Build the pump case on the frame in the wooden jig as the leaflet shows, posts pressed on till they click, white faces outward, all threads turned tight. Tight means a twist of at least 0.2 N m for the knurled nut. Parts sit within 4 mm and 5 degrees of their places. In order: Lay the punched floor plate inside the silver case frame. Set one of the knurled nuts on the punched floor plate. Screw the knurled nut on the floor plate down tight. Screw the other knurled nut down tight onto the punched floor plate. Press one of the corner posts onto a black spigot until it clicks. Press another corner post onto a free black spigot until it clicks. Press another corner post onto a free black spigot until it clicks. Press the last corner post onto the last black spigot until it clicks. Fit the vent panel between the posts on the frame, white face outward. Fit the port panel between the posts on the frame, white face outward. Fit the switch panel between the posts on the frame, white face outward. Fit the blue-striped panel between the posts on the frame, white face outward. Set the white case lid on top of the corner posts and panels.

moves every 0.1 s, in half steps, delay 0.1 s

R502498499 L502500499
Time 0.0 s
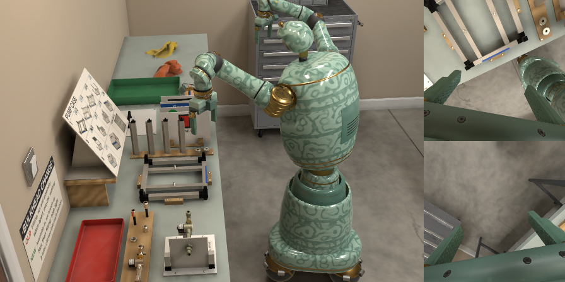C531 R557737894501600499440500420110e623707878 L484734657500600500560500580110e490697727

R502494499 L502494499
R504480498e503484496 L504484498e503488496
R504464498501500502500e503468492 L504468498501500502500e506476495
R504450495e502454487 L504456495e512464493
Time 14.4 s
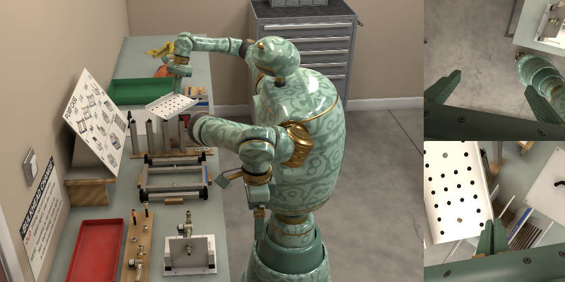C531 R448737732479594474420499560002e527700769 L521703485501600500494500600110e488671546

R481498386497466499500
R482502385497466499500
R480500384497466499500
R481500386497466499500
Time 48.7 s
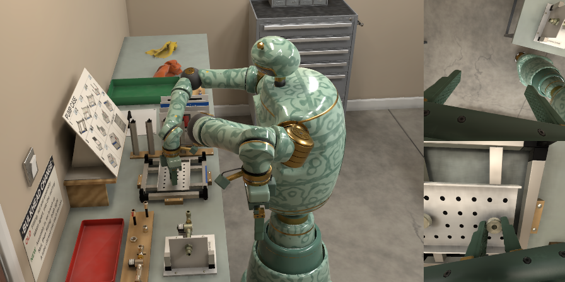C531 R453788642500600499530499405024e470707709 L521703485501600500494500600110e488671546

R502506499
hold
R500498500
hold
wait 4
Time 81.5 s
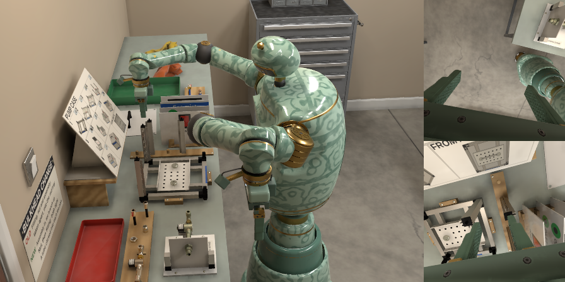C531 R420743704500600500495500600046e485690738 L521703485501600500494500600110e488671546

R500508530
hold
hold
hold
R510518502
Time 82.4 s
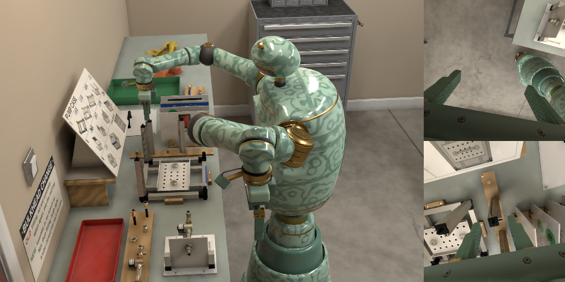C531 R423753708500600500495500600046e487696743 L521703485501600500494500600110e488671546

R504558500
R502552499
R500542500
R500524500
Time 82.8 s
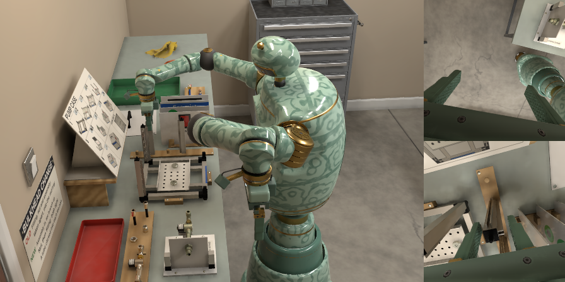C531 R424765708501600500495500600046e487702743 L521703485501600500494500600110e488671546

hold
hold
R503498501500500500460
R501498502500500500460
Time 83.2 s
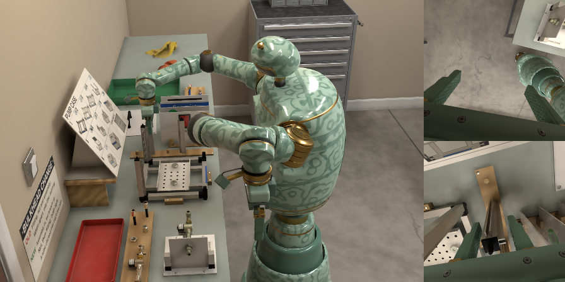C531 R424767708501600500495500600046e487702743 L521703485501600500494500600110e488671546

R500500500500500500460
R500500500500500500490
R502500499500500500490
R502500499500500500490
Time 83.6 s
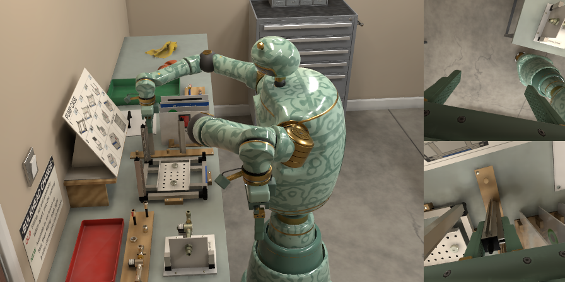C531 R424767708501600500495500600027e487702743 L521703485501600500494500600110e488671546

hold
hold
R500500500500500500500
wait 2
R502480499
R502458499
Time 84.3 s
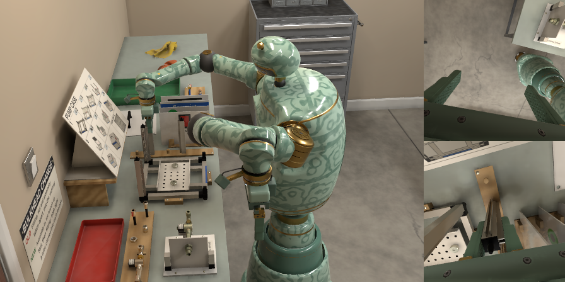C531 R424766708501600500495500600027e487702743 L521703485501600500494500600110e488671546

R506436499500496500500
R513428495500490500500
R538436487500470500500
R568454478500446500500
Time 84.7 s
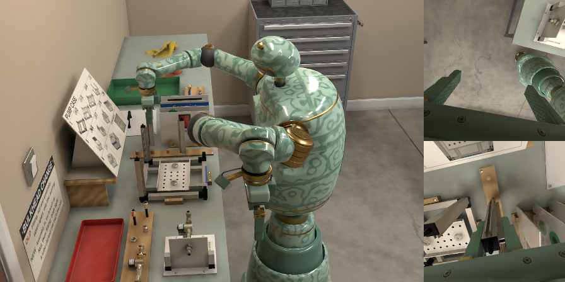C531 R427752707500600500485500599027e489695745 L521703485501600500494500600110e488671546

R591476470500430500500
R601492465500422500500
R603500464501418497500
R603500464501418497500
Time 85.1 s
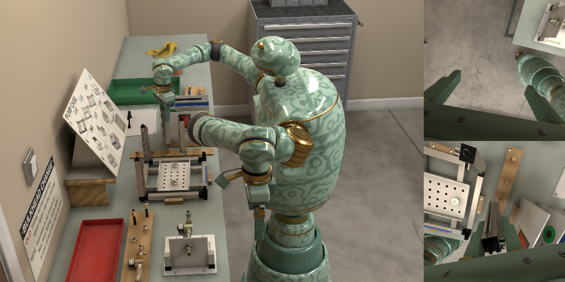C531 R447749700499600501436499577027e497693752 L521703485501600500494500600110e488671546

R605500463499416498500
R605500463499416498500
R601500465501420497500
R591500468502428499500
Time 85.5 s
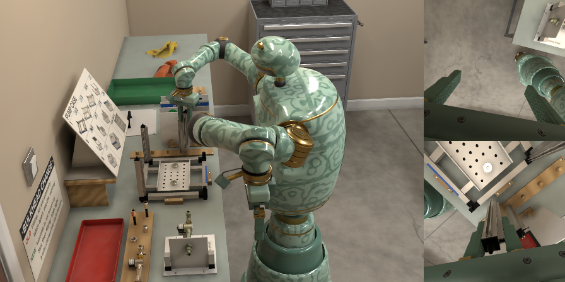C531 R468749692499600501404499527027e502692756 L521703485501600500494500600110e488671546

R573502475499442498500
R552500482499458498500
R528500490499478498500
hold
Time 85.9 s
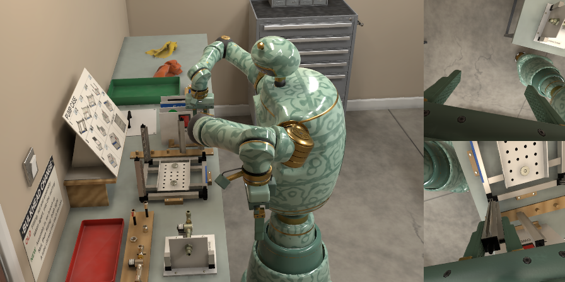C531 R479749688500600500400500496027e503692757 L521703485501600500494500600110e488671546

hold
R501500502500500500500
hold
R503512501
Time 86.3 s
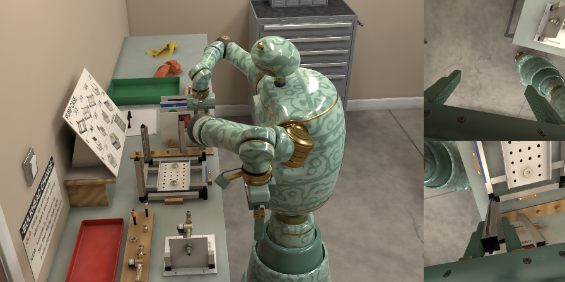C531 R480750688500600500400500496027e504692757 L521703485501600500494500600110e488671546

R502524499502498499500
R502530499
R500530500
R503532501
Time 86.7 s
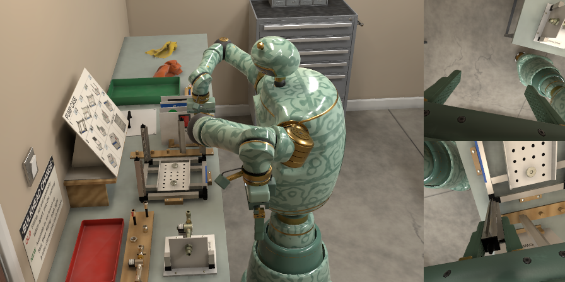C531 R480755688500600501400501495027e502695757 L521703485501600500494500600110e488671546

R503532501
R502532499
R500530500
R500520500
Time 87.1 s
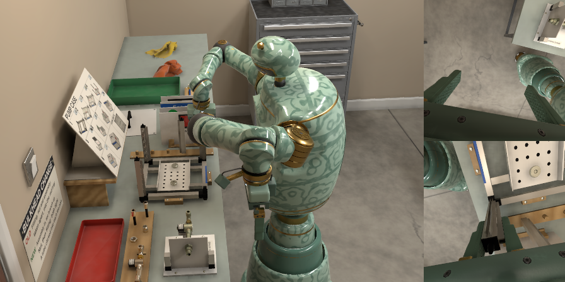C531 R480761689501600501400501495027e502697757 L521703485501600500494500600110e488671546

hold
hold
R502518499500500500519
R502514499
R502512499
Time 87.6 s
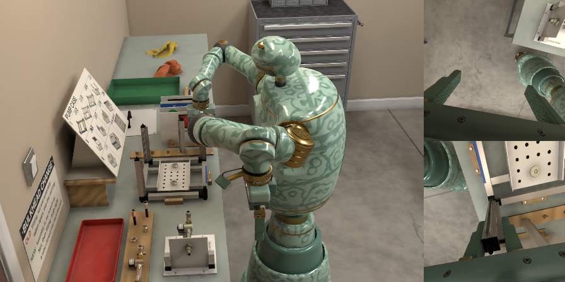C531 R480762688501600501400501495041e502698756 L521703485501600500494500600110e488672546

R500494500499500503500
R503476501
R503458501
R500436500
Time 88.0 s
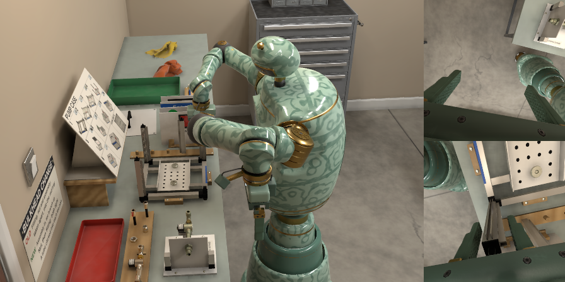C531 R480760688500600501400500495046e503696757 L521703485501600500494500600110e488671546

R498420501
R489414508
R474424520
R452460537e516478505
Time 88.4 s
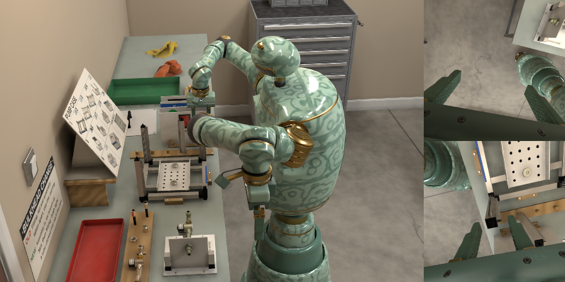C531 R478743690500600500400500495046e505690757 L521703485501600500494500600110e488671546

R433496549e514496509
R427514554
R430520552
R444518543501498502500
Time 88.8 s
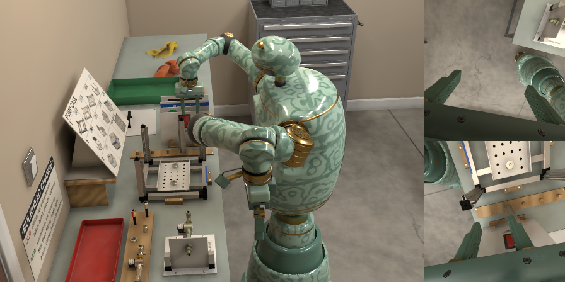C531 R465742699501600500400501495046e507690759 L521703485501600500494500600110e488671546

R459512530
R479506516
hold
hold
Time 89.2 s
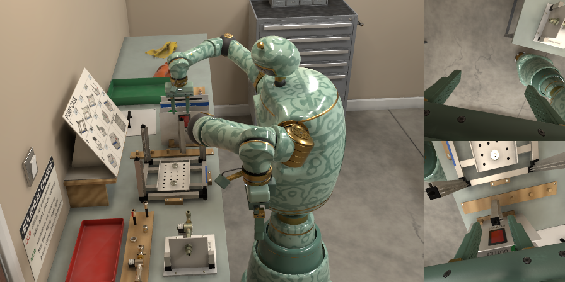C531 R457744705500600500400500494046e507691759 L521703485501600500494500600110e488671546

hold
R498520510
R496540518499502498500
R497552520
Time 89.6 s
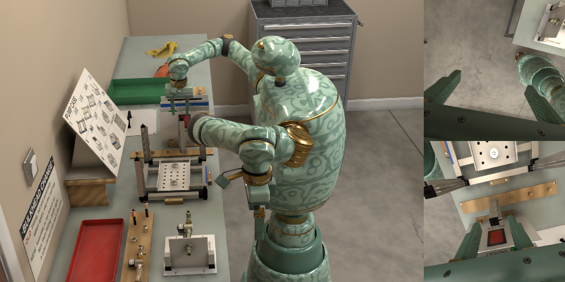C531 R457748707500600500400500495046e507692759 L521703485501600500494500600110e488671546

R497556515
R498560510
R500558504
R501552502
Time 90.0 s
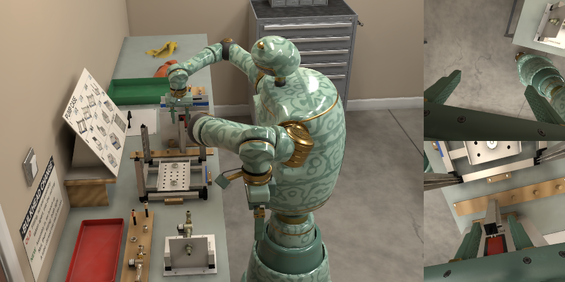C531 R456761709501600500400501495046e507697760 L521703485501600500494500600110e488671546

R502542499
R502524499
hold
hold
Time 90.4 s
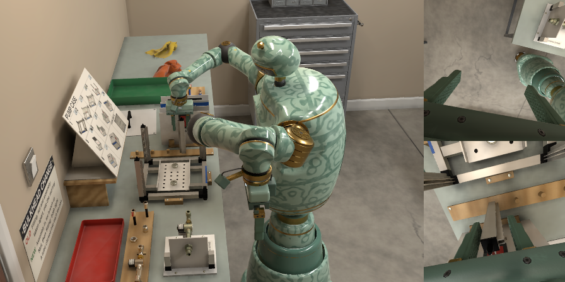C531 R457767709501600500400501495046e507699760 L521703485501600500494500600110e488671546

R500498500498500501460
R500500500500500500460
R502500499500500500472
hold
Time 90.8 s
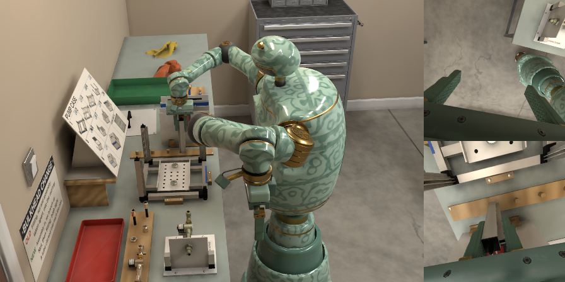C531 R457767709500600499400500495027e507699760 L521703485501600500494500600110e488671546

hold
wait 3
R501480502
R500458500
R503438496
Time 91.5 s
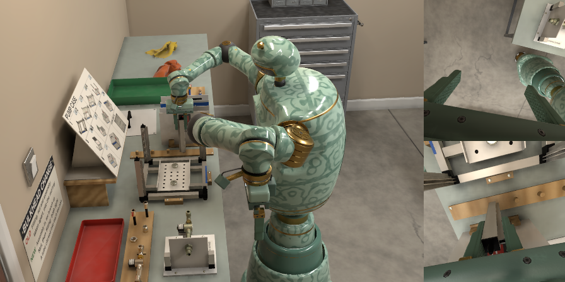C531 R457763709500600499400500495027e508698760 L521703485501600500494500600110e488671546

R504430486
R513438459
R523454432e467468477
R531474409
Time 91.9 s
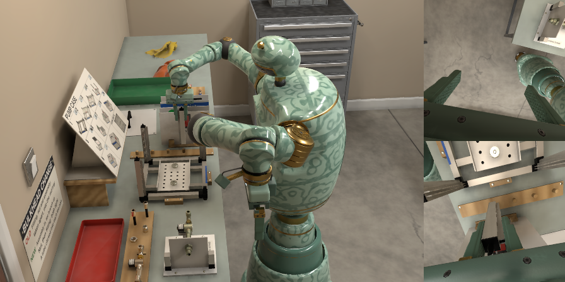C531 R459750701500600500400500495027e504693758 L521703485501600500494500600110e488671546

R533490399
R535500396
R535500396
R535500394
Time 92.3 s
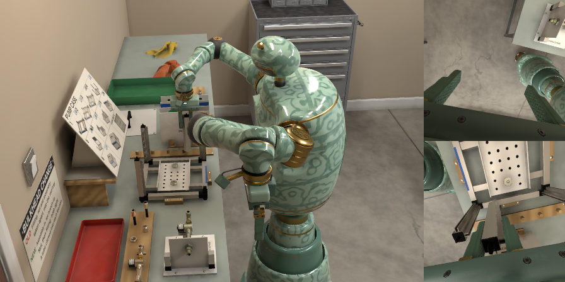C531 R466749680500600500400500495027e492690747 L521703485501600500494500600110e488671546

R535500394
R535500394
R535500394
R535500394
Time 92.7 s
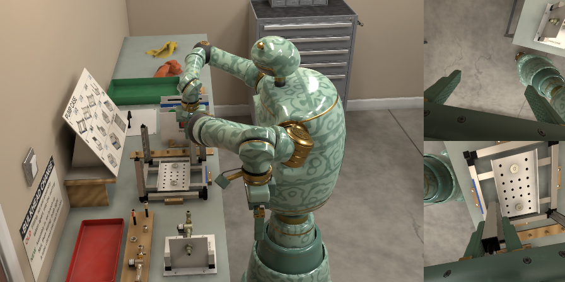C531 R473749657500600500400500495027e479689729 L521703485501600500494500600110e488671546

R535500396
R535500396498502501500
R532500402
R526500421
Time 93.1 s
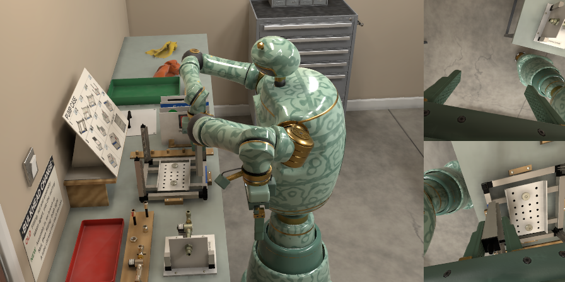C531 R480749636500600501400500496027e471689708 L521703485501600500494500600110e488671546

R519500442
R509500470
hold
hold
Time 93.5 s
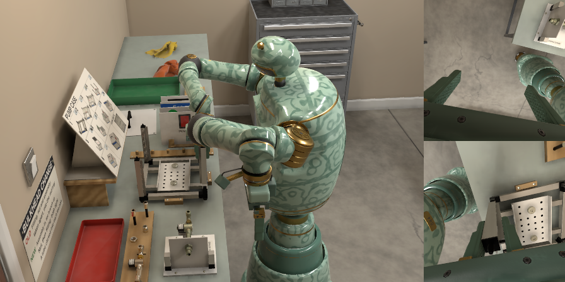C531 R482749628500600500400500496027e470690700 L521703485501600500494500600110e488671546

hold
R502498499
hold
R500506500
